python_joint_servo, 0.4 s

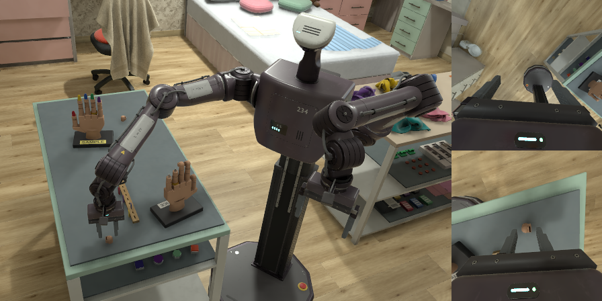R joints 90 34 -125 46 -63 23 -117, 606 -394 898, 0 0 -100, 70 -71 0, 40. L joints 147 24 -139 81 -84 52 126, 527 244 1266, 0 0 -100, 0 -100 0, 110. Torso joints 801. Base. Camera 1301 335 1978, -73 -35 -59, -49 86 10
right.servo_j([1.568, 0.588, -2.185, 0.804, -1.096, 0.410, -2.034])
right.gripper.move(0.040)
left.servo_j([2.566, 0.422, -2.434, 1.411, -1.460, 0.902, 2.206])
left.gripper.move(0.110)
torso.move(0.801)
base.move(0.000, 0.000, 0.000)

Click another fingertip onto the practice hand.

right.servo_j([1.536, 0.577, -2.186, 0.778, -1.072, 0.412, -2.033])
left.servo_j([2.565, 0.422, -2.434, 1.410, -1.460, 0.902, 2.206])
